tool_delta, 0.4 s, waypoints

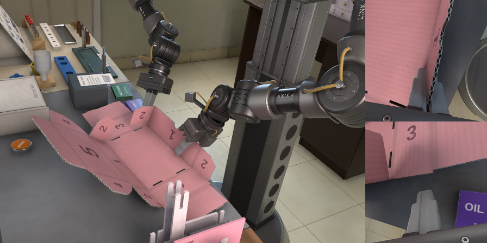R -55 630 1046, -23 79 -56, -73 24 63, 0. L 59 631 859, -49 86 13, 72 31 63, 3. Base. Camera 668, 5 53 85, 99 -10 0

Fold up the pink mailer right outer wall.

R525510533500500500501 L498501504500500500497 B500500500
